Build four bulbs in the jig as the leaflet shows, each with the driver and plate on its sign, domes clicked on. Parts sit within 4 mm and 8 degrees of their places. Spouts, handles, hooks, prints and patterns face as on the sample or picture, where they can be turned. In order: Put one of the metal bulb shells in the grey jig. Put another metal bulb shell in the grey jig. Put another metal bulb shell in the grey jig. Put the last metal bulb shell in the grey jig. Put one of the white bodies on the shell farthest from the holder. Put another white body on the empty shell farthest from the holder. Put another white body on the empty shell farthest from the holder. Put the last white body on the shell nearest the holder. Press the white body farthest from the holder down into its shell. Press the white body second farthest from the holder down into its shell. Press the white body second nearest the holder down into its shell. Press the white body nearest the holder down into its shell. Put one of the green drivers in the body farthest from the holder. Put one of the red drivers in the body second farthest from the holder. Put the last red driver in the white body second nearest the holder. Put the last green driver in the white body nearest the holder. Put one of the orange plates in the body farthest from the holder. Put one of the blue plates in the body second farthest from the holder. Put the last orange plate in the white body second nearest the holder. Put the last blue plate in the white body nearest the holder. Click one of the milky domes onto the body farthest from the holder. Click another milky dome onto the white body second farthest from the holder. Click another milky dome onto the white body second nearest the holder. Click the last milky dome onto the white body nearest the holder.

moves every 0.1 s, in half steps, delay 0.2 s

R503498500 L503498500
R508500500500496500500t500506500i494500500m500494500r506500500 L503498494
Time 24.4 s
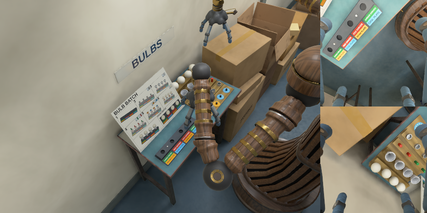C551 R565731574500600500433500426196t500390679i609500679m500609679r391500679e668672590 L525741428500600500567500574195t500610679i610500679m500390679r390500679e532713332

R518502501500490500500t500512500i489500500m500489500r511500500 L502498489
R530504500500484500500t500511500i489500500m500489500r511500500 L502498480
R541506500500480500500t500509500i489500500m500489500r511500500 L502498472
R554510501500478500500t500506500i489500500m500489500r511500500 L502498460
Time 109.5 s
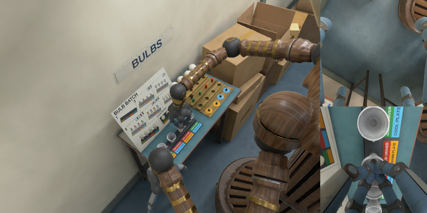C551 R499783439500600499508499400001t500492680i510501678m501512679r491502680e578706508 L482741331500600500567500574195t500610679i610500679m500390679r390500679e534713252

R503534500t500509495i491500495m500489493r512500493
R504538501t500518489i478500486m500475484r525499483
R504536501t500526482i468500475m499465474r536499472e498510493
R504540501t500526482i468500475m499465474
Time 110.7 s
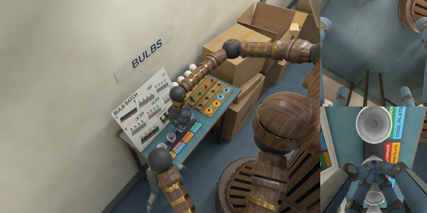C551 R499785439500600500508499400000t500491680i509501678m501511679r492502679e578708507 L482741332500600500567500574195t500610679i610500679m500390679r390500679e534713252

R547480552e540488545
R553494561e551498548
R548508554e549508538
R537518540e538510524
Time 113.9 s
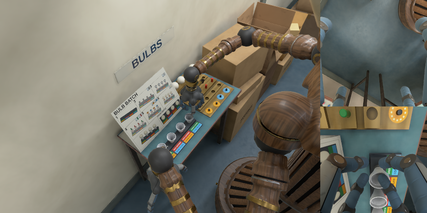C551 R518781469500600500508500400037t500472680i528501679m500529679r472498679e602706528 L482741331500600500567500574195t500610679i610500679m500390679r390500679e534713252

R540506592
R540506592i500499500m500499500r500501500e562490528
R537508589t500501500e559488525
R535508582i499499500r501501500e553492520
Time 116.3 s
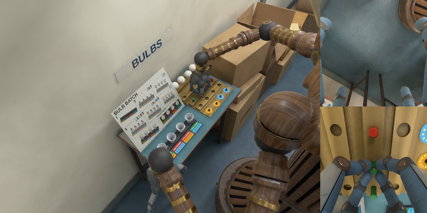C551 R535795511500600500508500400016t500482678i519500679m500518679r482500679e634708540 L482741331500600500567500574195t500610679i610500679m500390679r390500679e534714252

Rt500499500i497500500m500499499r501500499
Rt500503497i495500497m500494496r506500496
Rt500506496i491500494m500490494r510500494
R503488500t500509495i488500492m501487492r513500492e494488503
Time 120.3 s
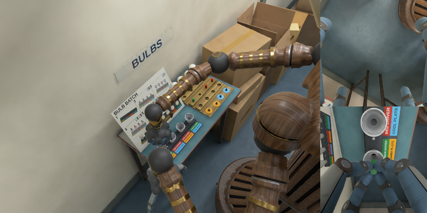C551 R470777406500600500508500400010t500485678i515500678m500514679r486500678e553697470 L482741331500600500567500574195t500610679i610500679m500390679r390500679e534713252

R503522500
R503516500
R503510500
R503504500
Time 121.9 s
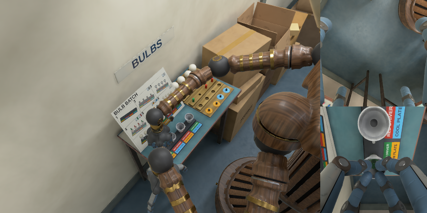C551 R470785406500600500508500400017t500481678i519500678m500517678r482500678e554702468 L482741331500600500567500574195t500610679i610500679m500390679r390500679e534713252

R504484501r498500500
R504490501t500500501
hold
Rt500499500
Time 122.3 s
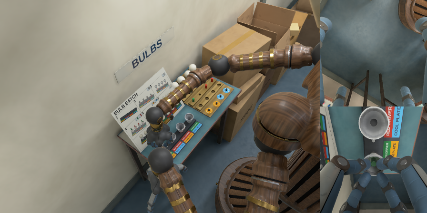C551 R470782406500600500508500400023t500479679i521500679m500521678r479500678e554701469 L482741331500600500567500574195t500610679i610500679m500390679r390500679e534713252

hold
R504496501t500497499i503500500m500502500r497500500
R509492508t500492500i508500500m500508500r492500500e499492504
R513486518t500493500e503492517
R524486533e511496535
R534488546
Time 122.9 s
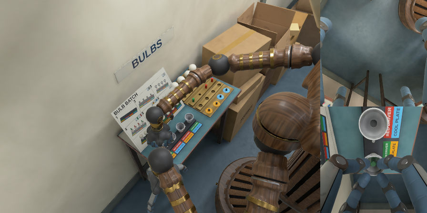C551 R471782406500600500508500400029t500475679i524500678m500524678r476500678e554700470 L482741331500600500567500574195t500610679i610500679m500390679r390500679e534713252

R544490564
R553494575
R558498582e545504581
R561502587
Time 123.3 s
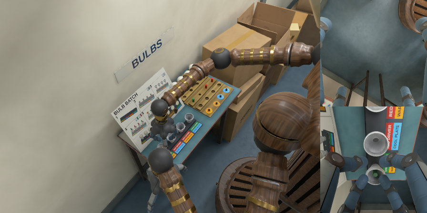C551 R478779416499600500508500400039t500471679i529500679m500529678r471500679e559700483 L482741331500600500567500574195t500610679i610500679m500390679r390500679e534713252

R561500590
R562502589e560508573
R562502589e560500570
R561502590
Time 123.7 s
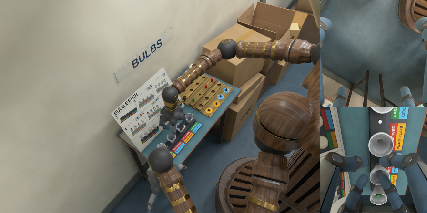C551 R490779435499600500508500400039t500471679i529500679m500530678r471500679e571703502 L482741331500600500567500574195t500610679i610500679m500390679r390500679e534713252

R561502590
R562502589
R562502589e571494556
R562502589
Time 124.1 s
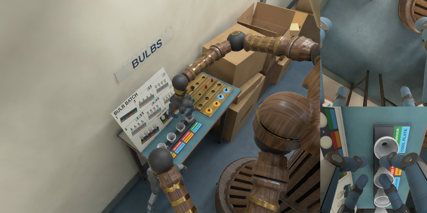C551 R503780455499600500508500400039t500471679i529500679m500530678r471500679e587704519 L482741331500600500567500574195t500610679i610500679m500390679r390500679e534714252

R561502590
R562504589
R562502589e578492540
R562500589e578486537
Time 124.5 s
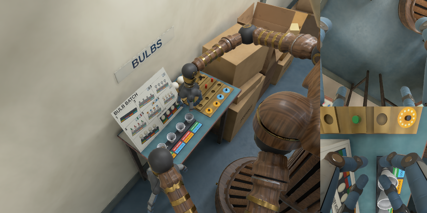C551 R515781472499600500508500400039t500471679i529500679m500530678r471500679e606704531 L482741331500600500567500574195t500610679i610500679m500390679r390500679e534714252

R561502590e576490530
R561502587e577492526
R559502589e580492523
R561502590e578490519
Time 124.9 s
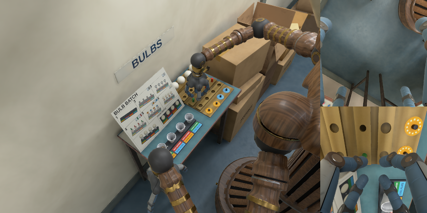C551 R530782495500600500508500400039t500471679i529500679m500530678r471500679e625702539 L482741331500600500567500574195t500610679i610500679m500390679r390500679e534714252

R562504589e574490515
R562504589e574490512
R559504586e570494508
R558506582e564492505
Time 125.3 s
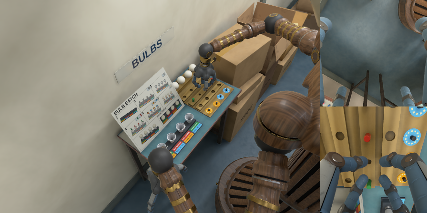C551 R543782515500600499508499400039t500471679i529500679m500530678r471500679e643700544 L482741331500600500567500574195t500610679i610500679m500390679r390500679e535713252

R550510572e552494503
R541512558e538498500
R530514542e525500499
R521514528
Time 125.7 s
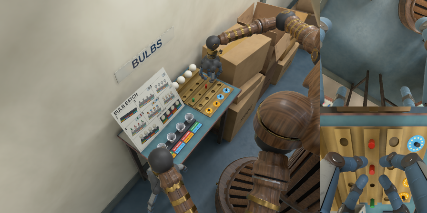C551 R555784533500600499508499400039t500471679i529500679m500530678r471500679e658698545 L482741331500600500567500574195t500610679i610500679m500390679r390500679e534714252

R512510514
hold
hold
hold
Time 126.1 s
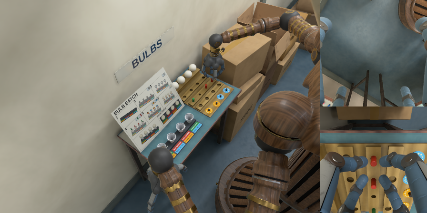C551 R560787539500600499508499400039t500471679i529500679m500530678r471500679e663699545 L482741331500600500567500574195t500610679i610500679m500390679r390500679e534713252

R501514499t500505500i495500500m500496500r504500500
R501528499
R501530499t500505500m500496500r505500500
R501524499t500505500i495500500m500496500r505500500
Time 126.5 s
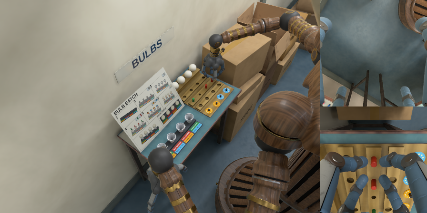C551 R560789539500600500508500400038t500472679i529500679m500529678r471500679e662699545 L482741331500600500567500574195t500610679i610500679m500390679r390500679e534713252

R501516499t500505500i495500500m500496500r505500500
R503508500t500505500i495500500m500496500r505500500
Rt500505500i495500500m500495500r505500500
Rt500505500i495500500m500495500r505500500
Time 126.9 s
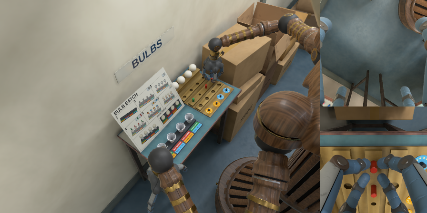C551 R560794539500600499508499400026t500479679i523500679m500524679r477500679e662703544 L482741331500600500567500574195t500610679i610500679m500390679r390500679e534713252

Rt500505500i495500500m500495500r505500500
Rt500505500i494500500m500495500r505500500
Rt500505500i494500500m500495500r506500500
Rt500502499i497500499m500498499r502500499
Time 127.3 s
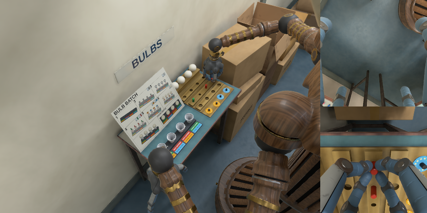C551 R560795539500600500508500400015t500485679i517500679m500519679r482500679e662703544 L482741331500600500567500574195t500610679i610500679m500390679r390500679e534713252

Rt500504497i493500495m500494496r507500496
Rt500507495i489500492m500489493r511500493
Rt500509495i487500492m500488493r513500492
hold
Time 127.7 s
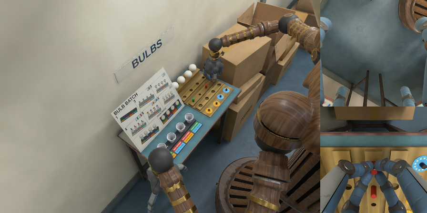C551 R560795539500600500508500400012t500486680i515500680m500518680r484500680e662703544 L482741331500600500567500574195t500610679i610500679m500390679r390500679e534713252

R501492499r511500493
R501482499
R500466497
R497452492
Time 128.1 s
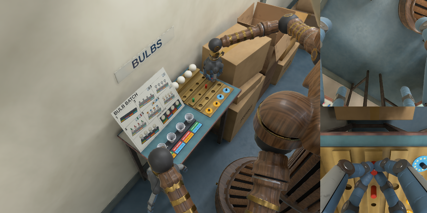C551 R560794539500600500508500400010t500487679i515500679m500517678r485500679e662703544 L482741331500600500567500574195t500610679i610500679m500390679r390500679e534713252

R488448478
R476452458e471476508
R463460440
R452468425
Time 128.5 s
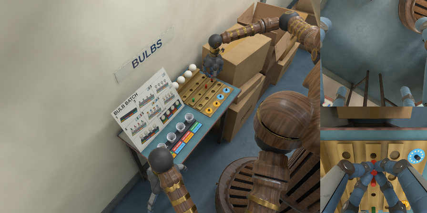C551 R558785537500600500508500400010t500487679i515500679m500517678r485500678e661699545 L482741331500600500567500574195t500610679i610500679m500390679r390500679e534713252

R448476415500500500500
R445482410e419502493
R445488410e416500490
R443490408e417506486
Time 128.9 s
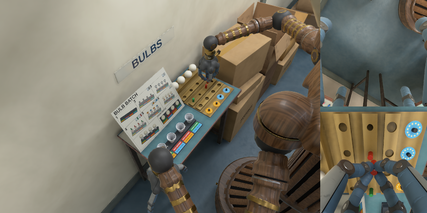C551 R548778521500600500508500400010t500487679i515500679m500517678r485500678e649697545 L482741331500600500567500574195t500610679i610500679m500390679r390500679e534714252

R443492408e414510480
R445492410e413508476
R445492410e411506472
R445492410e411508466
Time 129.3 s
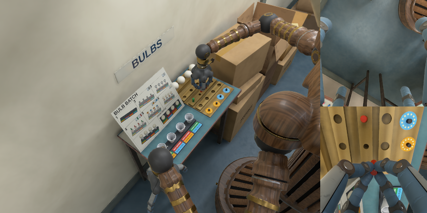C551 R535776501500600500508500400010t500487679i515500679m500517678r485500678e630698542 L482741331500600500567500574195t500610679i610500679m500390679r390500679e534713252

R445492410e412506462
R445494410e414506457
R445494410e414506452
R443492408e413498449
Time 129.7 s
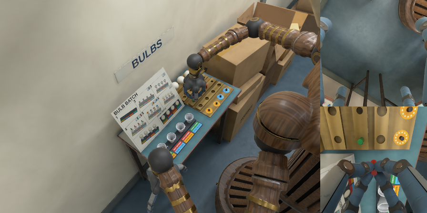C551 R522774481500600500507500400010t500487679i515500679m500517678r485500678e611699535 L482741331500600500567500574195t500610679i610500679m500390679r390500679e534713252

R443490408
R445492410
R445492410
R445492410e426498430
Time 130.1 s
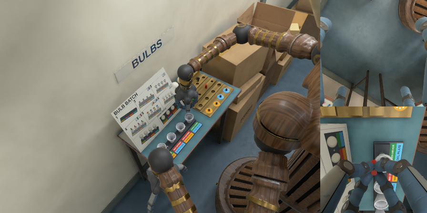C551 R509773460501600500508500400010t500487679i515500679m500517678r485500678e591699524 L482741331500600500567500574195t500610679i610500679m500390679r390500679e534714252

R446494411e428492427
R448496413e433492426
R452498419e441494428
R460502432
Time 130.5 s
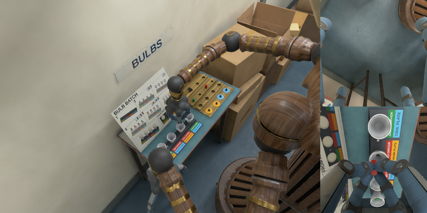C551 R496772440501600500508500400010t500487679i515500679m499517678r485500678e574698508 L482741331500600500567500574195t500610679i610500679m500390679r390500679e534713252

R469506449
R481512465
R491510480
R498504493
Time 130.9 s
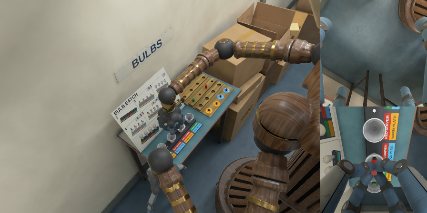C551 R487772426501600500508500400010t500487679i515500679m499517678r485500678e564697494 L482741331500600500567500574195t500610679i610500679m500390679r390500679e534713252

R501498499
hold
hold
R504506504
R506516505
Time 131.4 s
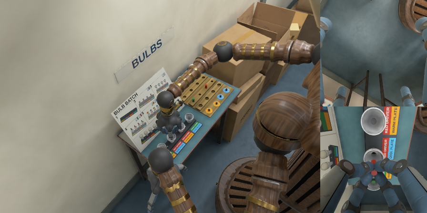C551 R484774422500600500508500400010t500487679i515500679m499517678r485500678e562698491 L482741331500600500567500574195t500610679i610500679m500390679r390500679e534713252

R504526504t500508495i488500494m501489494r511501495
R504530501
R503530500
R503524500e497506492
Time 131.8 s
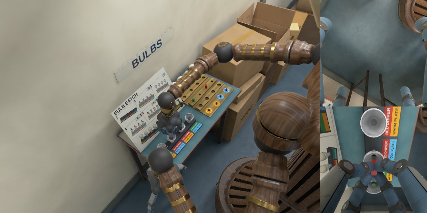C551 R485778422500600500508500400010t500487679i515500679m500517678r485500678e563700491 L482741331500600500567500574195t500610679i610500679m500390679r390500679e534713252

R503516500
R503510500
hold
hold
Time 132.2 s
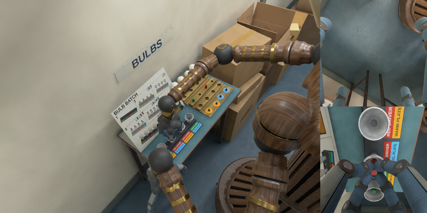C551 R485784422500600500508500400010t500487678i515500679m500517678r485500679e563702491 L482741331500600500567500574195t500610679i610500679m500390679r390500679e534713252

hold
hold
R503500500t500506497i491500495m500491496r508500496
R503502500t500502499i497500499m500497499r503500499
Rt500499500i501500500m500501500r499500500
